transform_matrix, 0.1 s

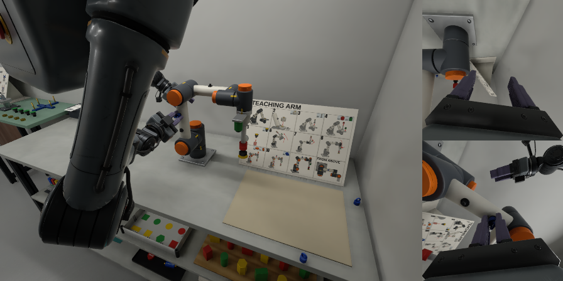R 320 86 263, 97 25 -1, -17 69 70, 17. L 517 223 218, 36 -66 -65, 93 24 27, 72. Base. Camera -169 -490 585, 66 55 -51, 62 -78 -5
right matrix: -0.177 -0.171 0.969 0.320 0.677 0.694 0.246 0.086 -0.714 0.700 -0.007 0.263; gripper: 0.017
left matrix: 0.025 0.931 0.365 0.517 0.707 0.242 -0.665 0.223 -0.707 0.274 -0.652 0.218; gripper: 0.072
base: 0.000 0.000 0.000

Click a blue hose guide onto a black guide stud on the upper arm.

right matrix: -0.177 -0.171 0.969 0.323 0.678 0.693 0.246 0.086 -0.714 0.700 -0.007 0.263; gripper: 0.000
